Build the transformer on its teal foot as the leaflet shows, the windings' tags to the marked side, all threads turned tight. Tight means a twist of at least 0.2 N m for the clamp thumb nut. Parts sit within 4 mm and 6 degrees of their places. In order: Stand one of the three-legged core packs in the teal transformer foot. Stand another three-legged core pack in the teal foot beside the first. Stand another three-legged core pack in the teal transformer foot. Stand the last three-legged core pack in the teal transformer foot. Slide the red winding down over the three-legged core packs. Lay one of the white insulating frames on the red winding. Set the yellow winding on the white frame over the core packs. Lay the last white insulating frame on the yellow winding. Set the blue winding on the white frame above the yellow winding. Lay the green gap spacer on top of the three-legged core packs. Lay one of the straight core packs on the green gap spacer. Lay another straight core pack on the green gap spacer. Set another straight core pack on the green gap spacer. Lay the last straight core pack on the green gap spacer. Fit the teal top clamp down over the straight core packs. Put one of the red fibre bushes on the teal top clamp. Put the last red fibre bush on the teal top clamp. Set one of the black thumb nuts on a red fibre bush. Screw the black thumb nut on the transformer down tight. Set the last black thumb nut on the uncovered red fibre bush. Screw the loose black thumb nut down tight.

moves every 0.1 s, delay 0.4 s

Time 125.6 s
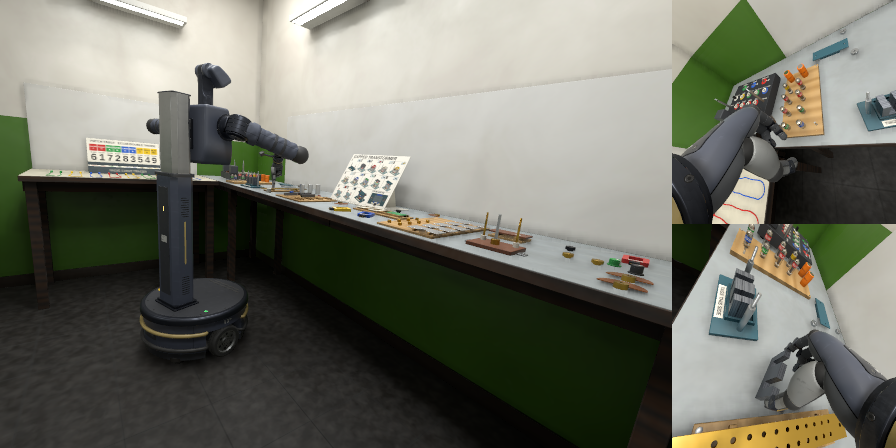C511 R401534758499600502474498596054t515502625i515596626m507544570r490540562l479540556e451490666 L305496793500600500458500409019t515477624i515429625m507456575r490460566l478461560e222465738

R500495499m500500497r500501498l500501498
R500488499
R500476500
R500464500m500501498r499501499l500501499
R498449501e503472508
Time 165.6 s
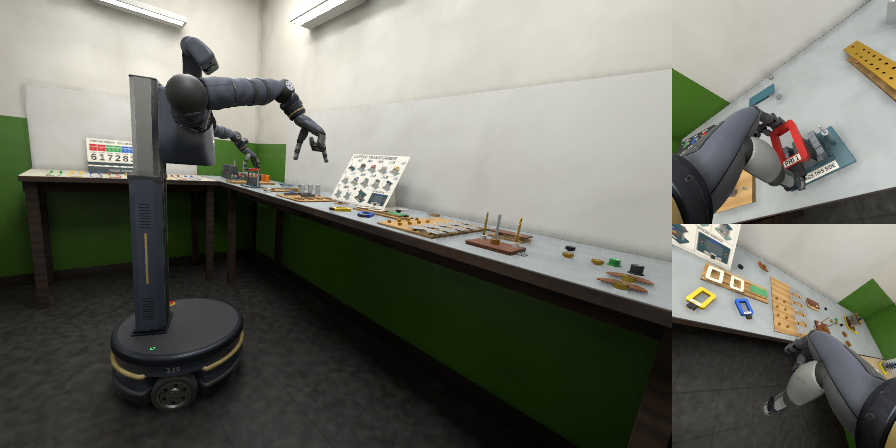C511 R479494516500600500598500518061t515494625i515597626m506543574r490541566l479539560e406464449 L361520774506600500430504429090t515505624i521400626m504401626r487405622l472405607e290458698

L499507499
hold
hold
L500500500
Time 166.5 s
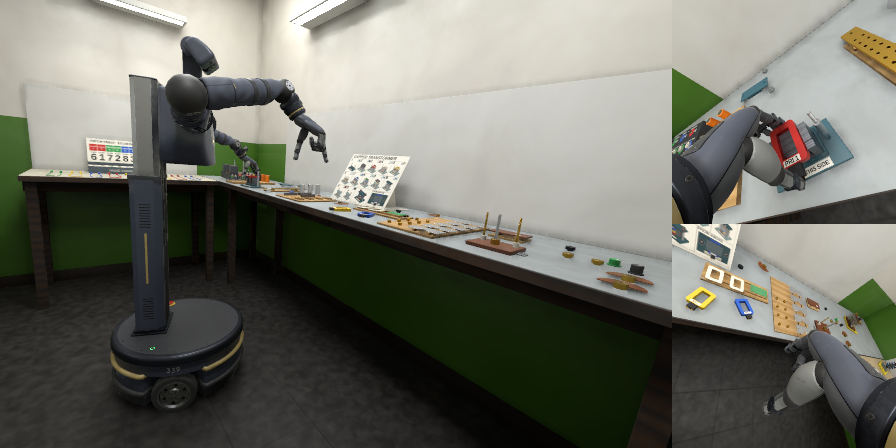C511 R479494516500600500598500518061t515494625i515597626m506543574r490541566l479539560e406464449 L361529774506600500430504429090t515505624i521400626m504401626r487405622l472405607e291459700

L500520500t499478502r501501500
L500517500
L500511500t500484502i500506502m500506500
Lt500495501i500502501m500502500r500501500l500499500
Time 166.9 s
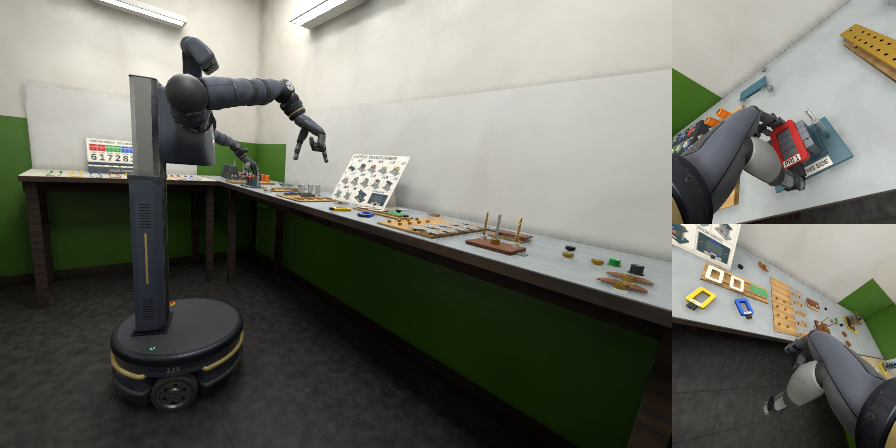C511 R479494516500600500598500518061t515494625i515597626m506543574r490541566l479539560e406464449 L361532774505600500430503429090t515505624i521400626m504401626r487405622l472405607e293460701

Lt500501500i500499500m500499500r500499500
Lt500502500i500498499m500498500r500498500l500498499
Lt500502500m500496500r500496500l500497499
Lt501502500i500499500m500496500r500496500l500497498
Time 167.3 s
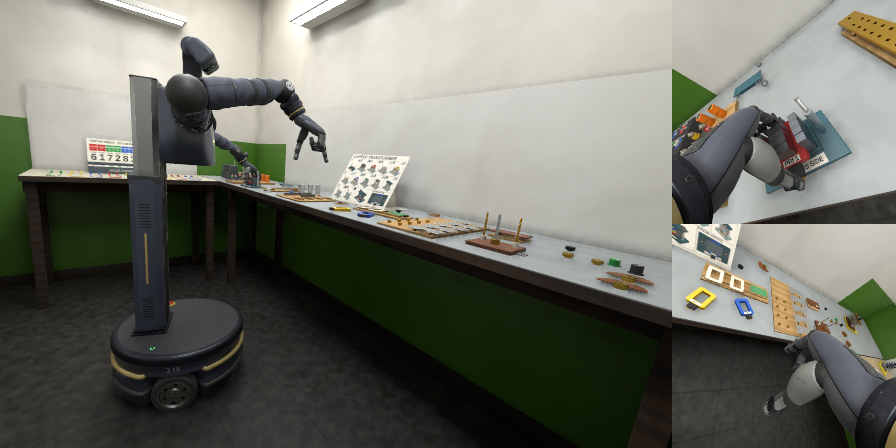C511 R479494516500600500598500518061t515494625i515597626m506543574r490541566l479539560e406464449 L361539774505600500430503429090t514505624i521400626m504401626r488405621l472405607e294461702

hold
Lt500503499i500499500m500498500r500494500l500496498
Li500499500r500493500l499493496
Li500498499l499493496
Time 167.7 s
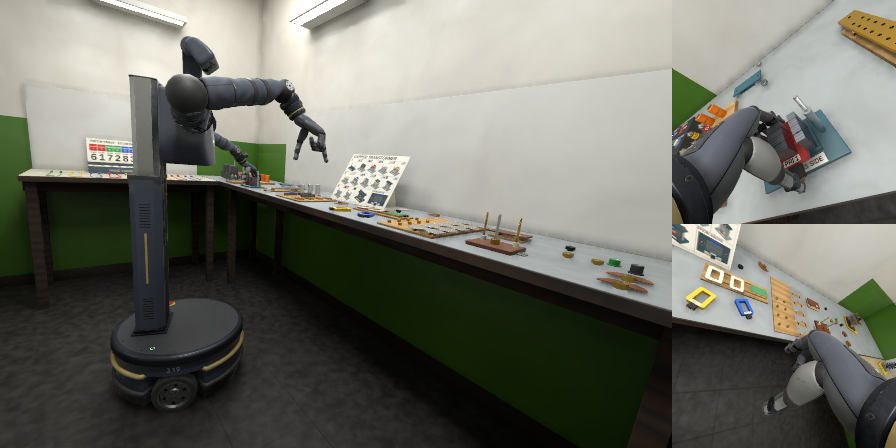C511 R479494516500600500598500518061t515494625i515597626m506543574r490541566l479539560e406464449 L361538774505600500430503429096t514509624i521398625m504398626r488402622l472402606e294461702

Lm500499500
Li500497499
hold
Lm500499499
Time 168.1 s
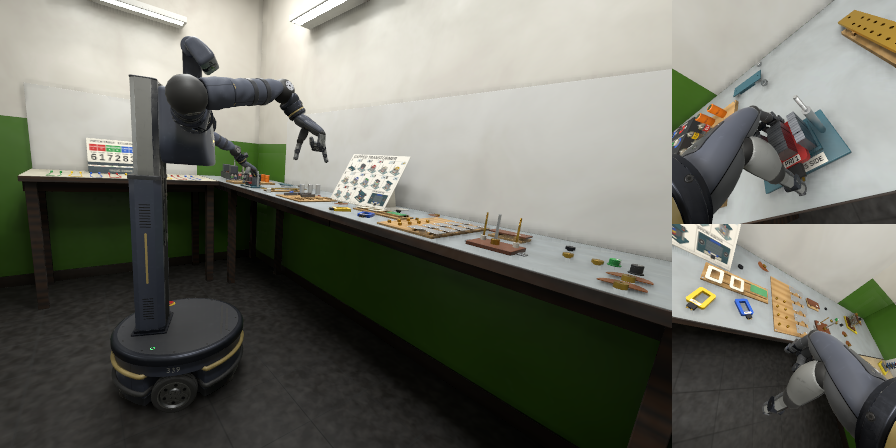C511 R479494516500600500598500518061t515494625i515597626m506543574r490541566l479539560e406464449 L361538774505600500430503429096t515512623i521397625m504395626r487394622l472400604e294461702

hold
hold
L500500500
hold
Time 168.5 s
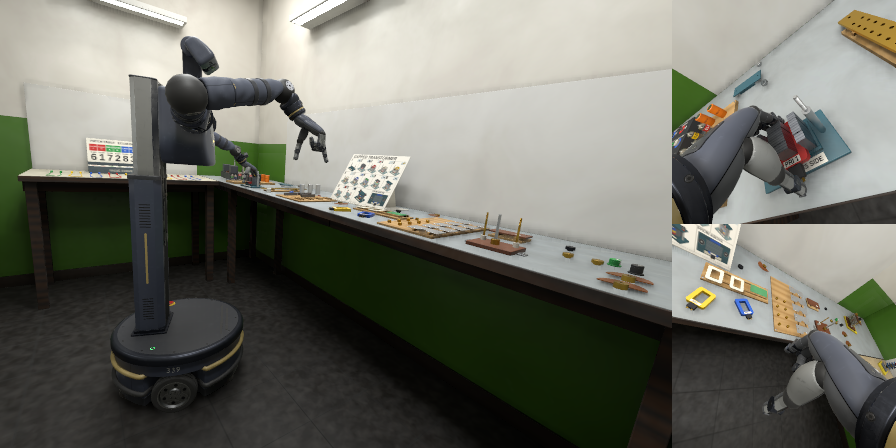C511 R479494516500600500598500518061t515494625i515597626m506543574r490541566l479539560e406464449 L361538774505600500430503429096t515512623i521396625m504395626r487394622l473400604e294461702

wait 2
L500493500
L500483500
L500468500
L501455499
L505445497e491495493
L514442492500499500500e495496496
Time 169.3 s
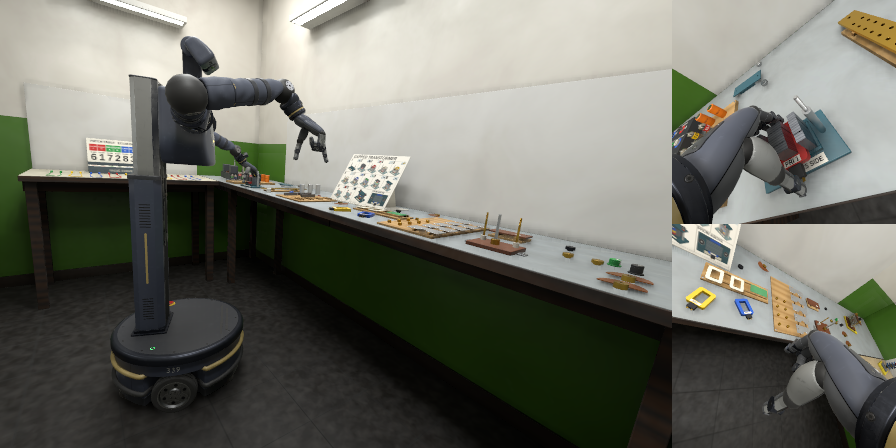C511 R479494516500600500598500518061t515494625i515597626m506543574r490541566l479539560e406464449 L361535774505600500430503429096t515512623i521395624m504394625r487394622l473400604e293460701

L529453483500496501500e502496501
L544468474500494501500e509496506
L554483468499493501500
L557493465499492501500
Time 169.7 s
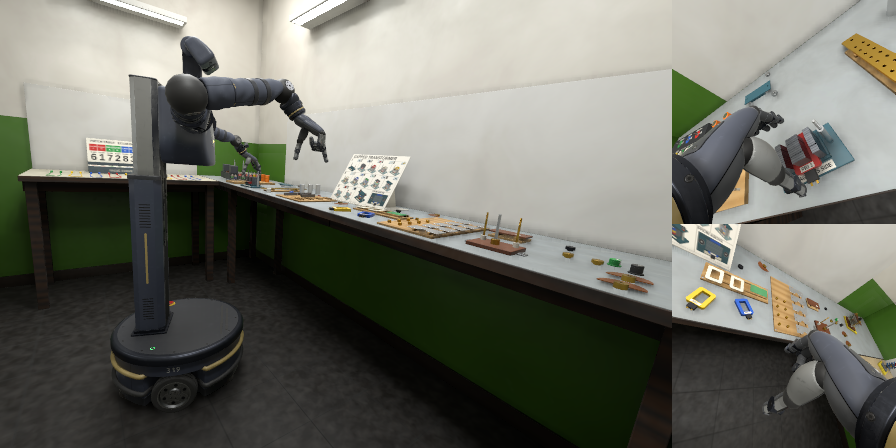C511 R479494516500600500598500518061t515494625i515597626m506543574r490541566l479539560e406464449 L362516773505600500430503429096t515512623i521395624m504394625r487394622l473400604e290458698

L559499464500492500500
L559500464500491500500
L559500464499491500500
L559501464499492501500
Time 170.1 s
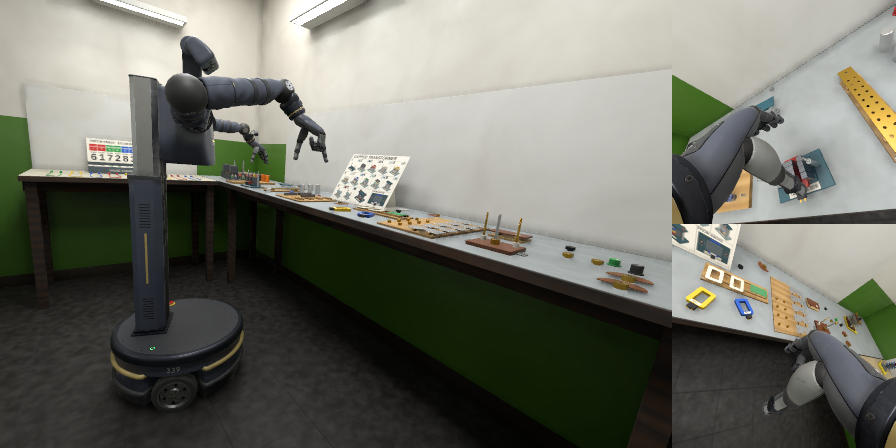C511 R479494515500600500598500518061t515494625i515597626m506543574r490541566l479539560e406464449 L381504762503600500437502423096t515512623i521395624m504394625r488394622l473400604e296457703

L559501464500492501500
L559500465500492500500
L558499465500492500500e566516507
L558499464499492501500e571514500
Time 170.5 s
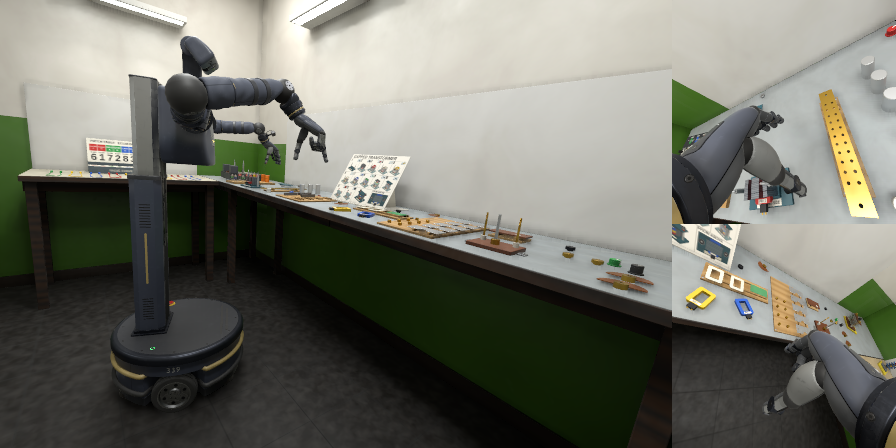C511 R479494516500600500598500518061t515494625i515597626m506543574r490541566l479539560e406464449 L406504746503600500447501415096t515512623i521395624m504394625r488394622l473400604e315464711

L559499464500492501500e572510494
L559502464500492501500
L558500464500492500500
L557499464499492500500
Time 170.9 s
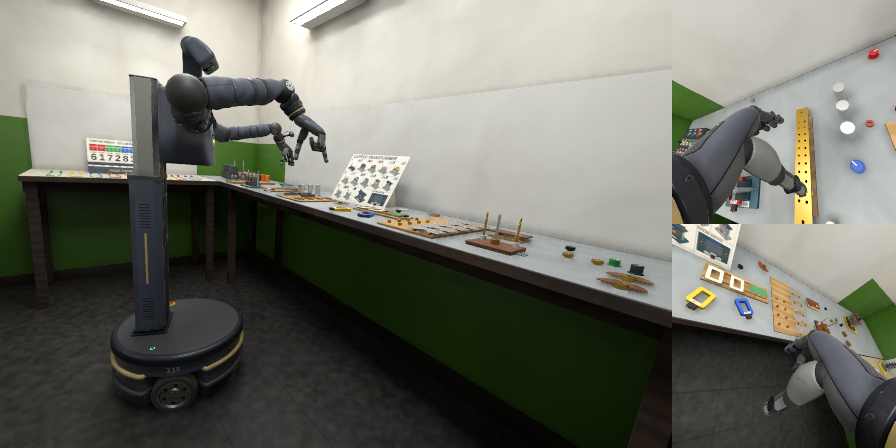C511 R479494516500600500598500518061t515494625i515597626m506543574r490541566l479539560e406464449 L434503729501600500459501409096t515512623i521395624m504394625r488394622l473400604e344472714

L552500467500493501500
L546499472500494500500
L532500480500496500500
L519500488500497500500
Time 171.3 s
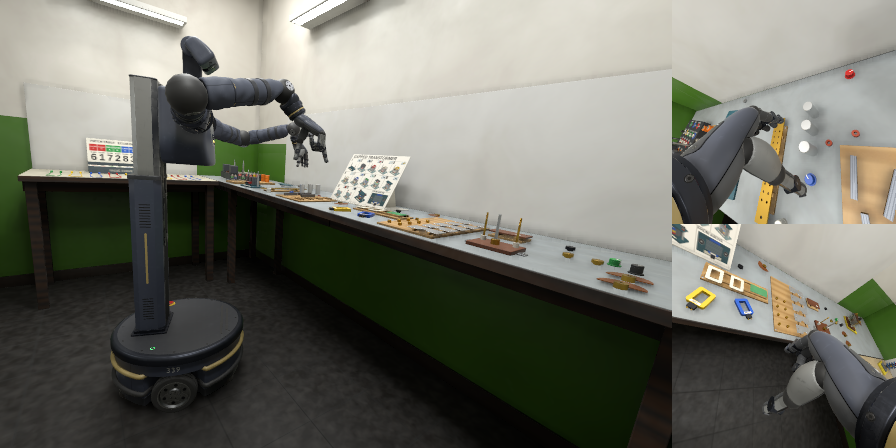C511 R479494516500600500598500518061t515494625i515597626m506543574r490541566l479539560e406464449 L459504713500600499471499404096t515512623i521395624m504394625r488394622l473400604e374474706

L508500495
hold
hold
hold
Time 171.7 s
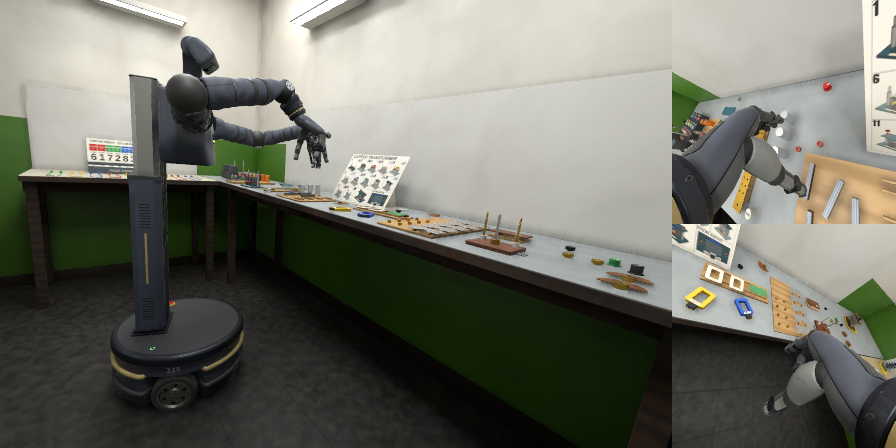C511 R479494515500600500598500518061t515494625i515597626m506543574r490541566l479539560e406464449 L474504704499600499478499402096t515512623i521395624m504394625r488394622l473400604e391473695

hold
B502500493
B505500482
B508500468
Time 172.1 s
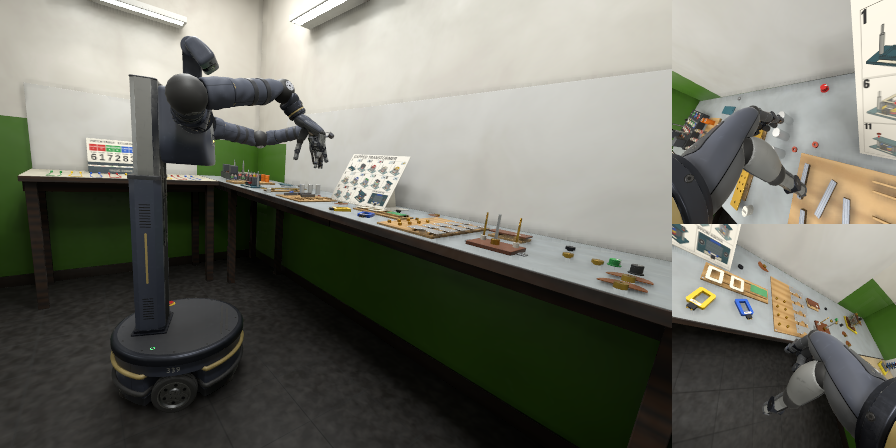C511 R479494516500600500598500518061t515494625i515597626m506543574r490541566l479539560e406464449 L474504703500600499478499402096t515512623i521395624m504394625r488394622l473400604e391473695

R501501498 L502500498 B511500457
L502500497 B514499446
B517499437
R500500499 L501500499 B518499431
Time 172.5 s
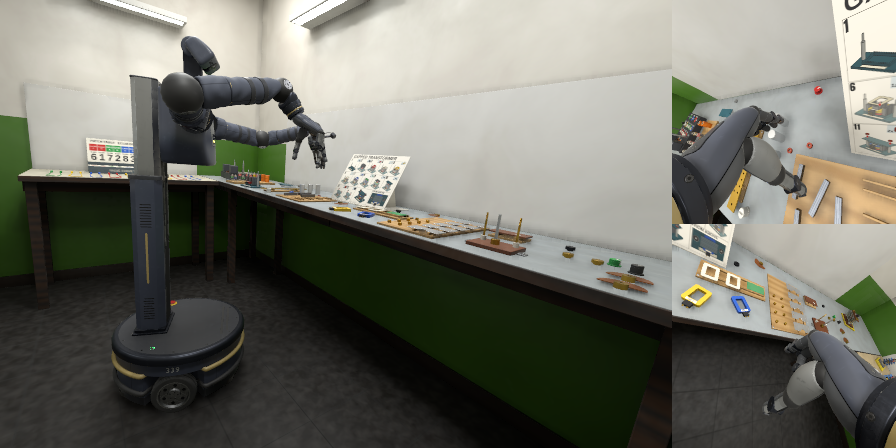C511 R477494510500600500599500514061t515494625i515597626m506543574r490541566l479539560e401464446 L482504698500600499473499404096t515512623i521395624m504394625r488394622l473400604e399473693

L501500499 B519499427
R499500499 B520499423
B521498423
B520499425
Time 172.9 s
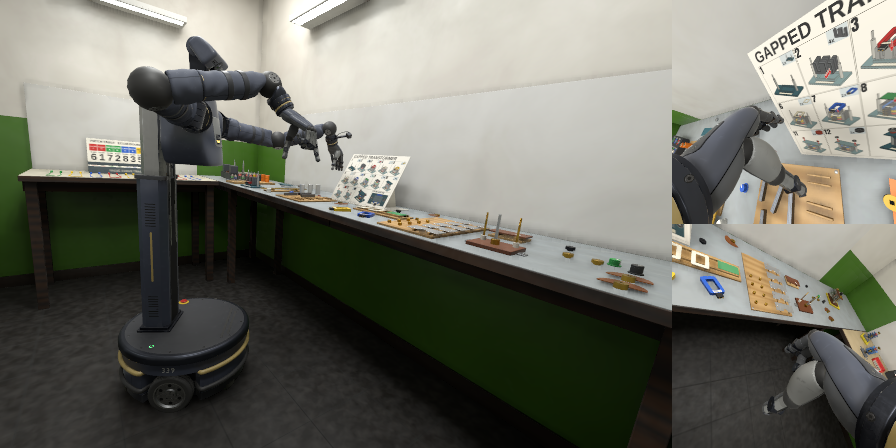C511 R470494487500600500600500495061t515494625i515597626m506543574r490541566l479539560e384464439 L509504671499600499457499410096t515512623i521395624m504394625r488394622l473400604e426473682

B519499430
B517499436
B515499443
R500499501 L499499501 B512499453
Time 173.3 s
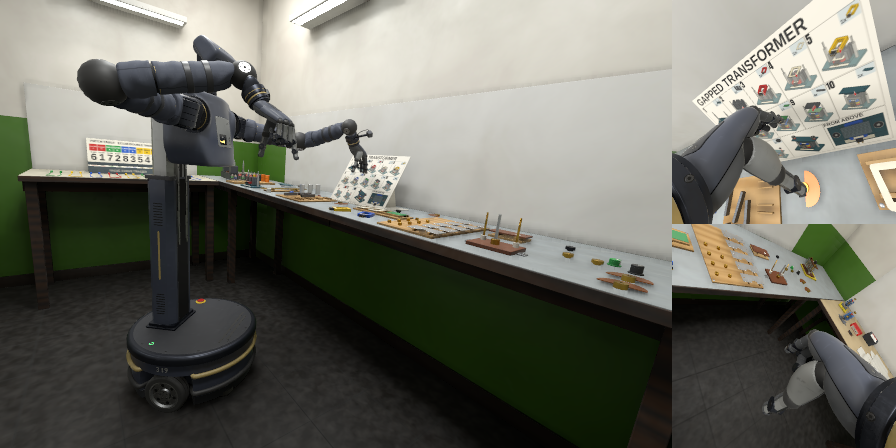C511 R456494461500600500596500473061t515494625i515597626m506543574r490541566l479539560e360464434 L536504631499600499437499422096t515512623i521395624m504394625r488394622l473400604e457473660

B509499465
L499500502 B506500478
R500499502 L500500503 B503500491
R501499502 L500500504
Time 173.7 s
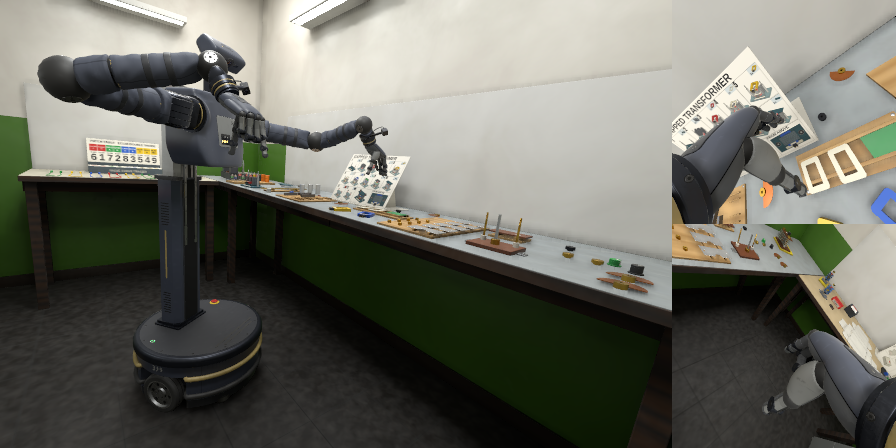C511 R441494444500600500590500457061t515494625i515597626m506543574r490541566l479539560e342464434 L549504598499600500425499434096t515512623i521395624m504394625r488394622l473400604e477473641

hold
hold
hold
hold
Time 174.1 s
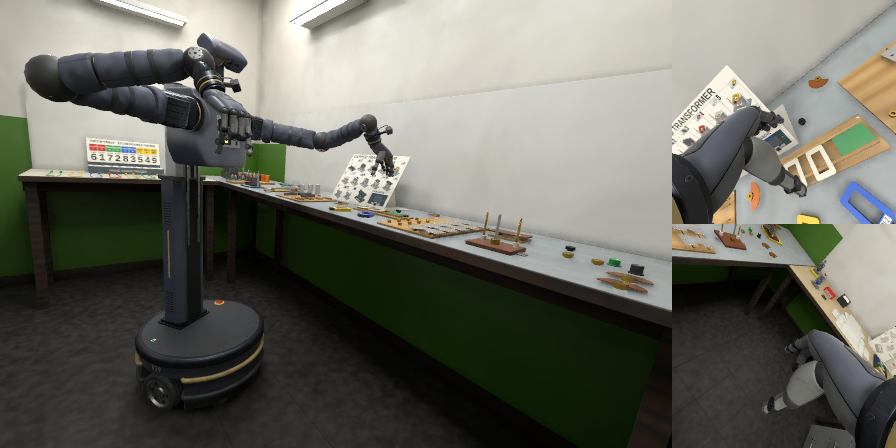C511 R438494441500600500588500453061t515494625i515597626m506543574r490541566l479539560e339464435 L551504591499600500422499437096t515512623i521395624m504394625r488394622l473400604e481473636

Lr500501500
Li501500500m501500500r500518501l499500500
Li502499500r501548490l502531504
Lt501500500m502500500r502562460l506557486
